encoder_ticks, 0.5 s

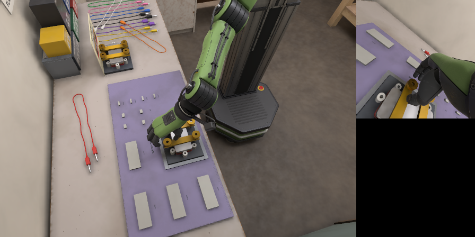R joints 35 43 40 -66 63, 486 -669 71, -2 -2 -100, 7 -100 2, 46, tips 15 16 124, 21 78 125, 4 78 125, -13 78 121. Torso joints 804. Base. Camera 789 -711 728, -49 13 -86, 25 97 1
2450,2538,2508,1295,2766,46,15,16,124,21,78,125,4,78,125,-13,78,121,804,0,0,2048

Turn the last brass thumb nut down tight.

2418,2544,2622,1184,2806,46,15,16,124,21,78,125,4,77,125,-13,77,122,804,0,0,2048
